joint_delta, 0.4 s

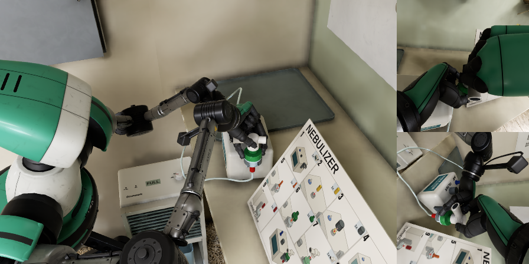R joints 114 10 -80 87 82 -57 -25, 535 175 195, 57 6 -82, -10 100 0, 11, tips 17 28 124, 15 65 125, 6 44 65, -9 41 58, -21 40 53. L joints 33 49 0 125 66 -69 66, 537 180 144, 18 -78 -60, -97 -23 1, 24, tips 15 -20 124, 14 -73 125, 6 -45 63, -10 -43 56, -22 -41 51. Torso joints 172. Base. Camera 487 -606 867, -9 77 -64, 100 6 -7

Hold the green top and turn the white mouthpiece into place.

R462508533473587504329489t500529489i506470487m500501498r499501499l500501499 L500500500497503500497485t503465488i506535487m500500501r500500500l500500500
